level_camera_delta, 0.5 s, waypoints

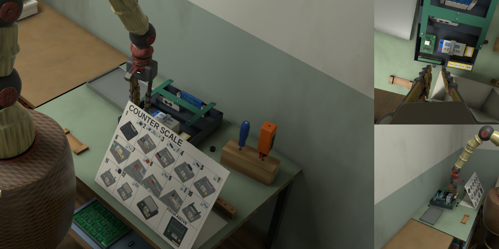R -64 1191 1447, 1 100 0, 92 -1 -40, 29. Base. Camera 1367, 5 66 75, 100 -8 0

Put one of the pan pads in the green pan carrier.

R472595476500533501500 B500500500
